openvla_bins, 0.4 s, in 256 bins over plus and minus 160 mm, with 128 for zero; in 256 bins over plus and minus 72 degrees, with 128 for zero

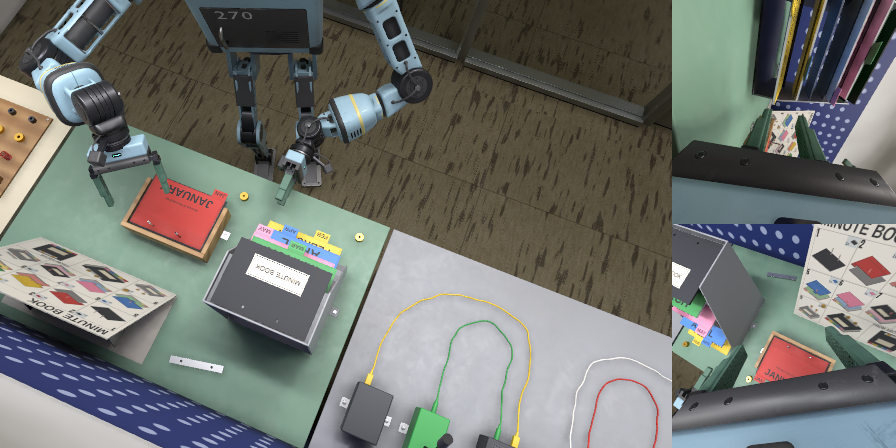R -430 -66 1073, 14 80 58, -97 24 -10, 110. L -148 -69 1337, -38 90 -23, -1 -25 -97, 34. Base. Camera 1324, 2 -32 -95

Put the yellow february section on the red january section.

128 128 128 128 128 128 255 182 156 120 128 128 128 79 128 128 128
